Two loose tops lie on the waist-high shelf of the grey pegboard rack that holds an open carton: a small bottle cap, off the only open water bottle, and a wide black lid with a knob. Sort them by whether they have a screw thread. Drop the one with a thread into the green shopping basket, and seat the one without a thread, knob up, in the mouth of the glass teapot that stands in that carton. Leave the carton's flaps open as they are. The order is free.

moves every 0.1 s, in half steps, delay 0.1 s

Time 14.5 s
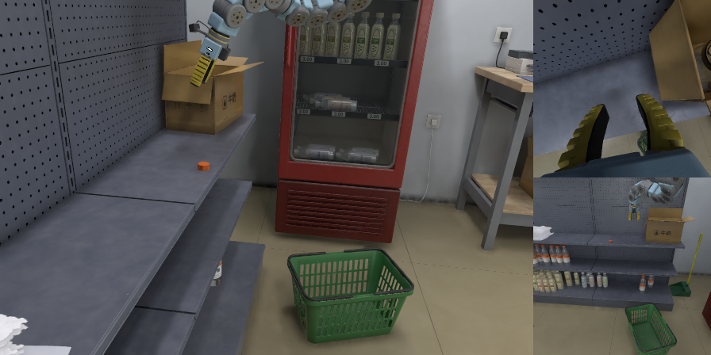C522 R457558565458591505512499599048e528501599

R511550405498472500500
R513554409500470500500
R515556411500470500500
R519558410498468502500
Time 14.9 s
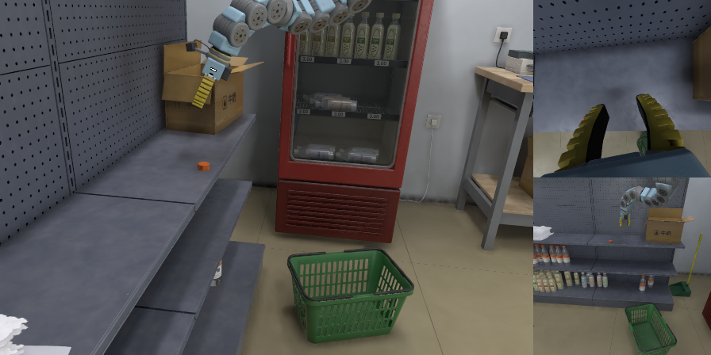C522 R460570544458591496489499599048e528507586

R521560414498468500500
R521558412498468500500
R521554414498470502500
R523546430500478502500
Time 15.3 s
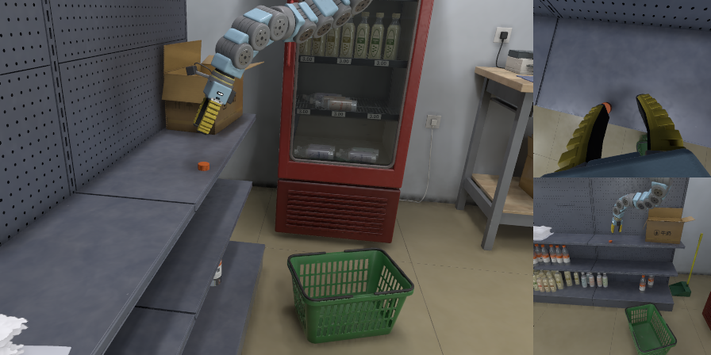C522 R465583524461591486466500594048e530512573

R516530451500484502500
R508514473500492500500
hold
hold
